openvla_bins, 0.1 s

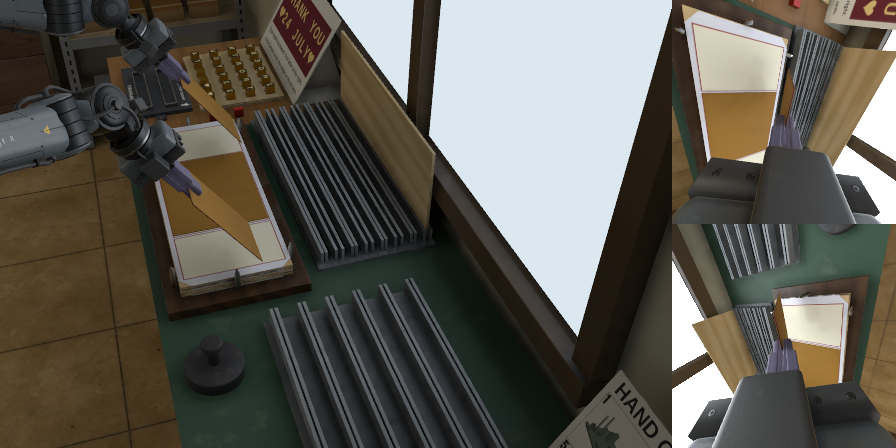R -237 -59 1306, 54 52 66, -78 60 16, 1. L -307 -291 1585, 54 52 66, 78 -60 -17, 1. Base. Camera 1021, 0 -77 -64

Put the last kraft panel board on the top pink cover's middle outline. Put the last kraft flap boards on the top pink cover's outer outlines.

128 128 128 128 128 128 0 128 128 128 128 128 128 0 124 138 128
